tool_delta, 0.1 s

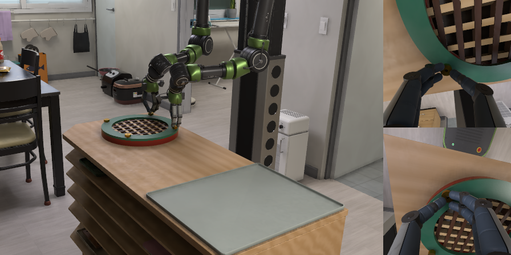R -176 621 2093, 1 100 -1, 78 -2 -62, 4, tips 0 -11 144, 12 12 146, -12 10 145. L -55 621 1907, 1 100 -2, -29 2 96, 11, tips 0 14 145, 12 -14 148, -12 -16 148. Base. Camera 1527, 1 32 95, 100 -3 0

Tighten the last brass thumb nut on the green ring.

R500500499501501422504t500497502i500501501m500503501 L500501498498499422499t500500501i500498501m500502498 B500500500
